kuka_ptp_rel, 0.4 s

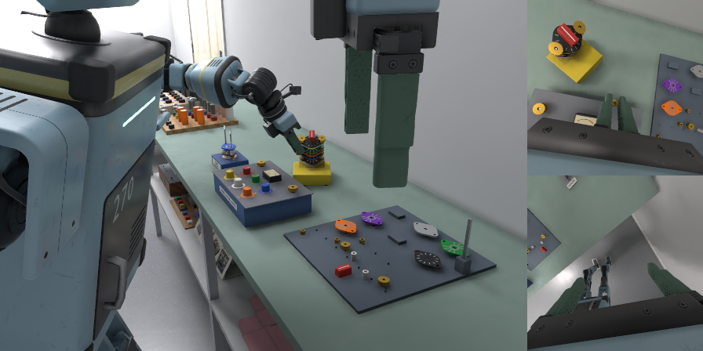R joints -3 139 35 99 137 -90 32, 397 -312 441, 0 0 -100, 0 -100 0, 110. L joints 122 100 -114 127 -121 69 58, 383 505 159, 46 20 -87, 40 -92 0, 11. Torso joints 490. Base. Camera 325 -639 547, -3 93 -37, 100 2 -4

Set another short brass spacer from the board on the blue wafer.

R: PTP_REL {A1 -0.57, A2 0.07, A3 -0.12, A4 -0.01, A5 -0.07, A6 0.29, A7 -0.08}
L: PTP_REL {A1 1.32, A2 14.17, A3 3.85, A4 -4.27, A5 6.08, A6 -1.30, A7 -20.33}
L: GRIP(7.9)
SET_torso({t1 1.6})
